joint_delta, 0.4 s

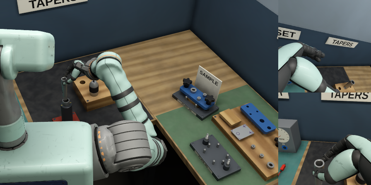R joints 30 24 -10 122 79 -100 83, 457 -80 1073, -7 68 -73, 99 11 0, 6, tips 14 26 104, 14 51 105, 6 38 52. L joints 61 86 -23 130 -116 65 -75, 438 158 1309, 24 -89 -40, -91 -35 23, 81, tips 13 10 103, 18 -89 104, 3 -89 105. Torso joints 314. Camera -492 -159 1900, 72 -13 -68, -11 -99 8

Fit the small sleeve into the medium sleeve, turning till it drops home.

R499500502495499504493494t501510497i501490497m500500500
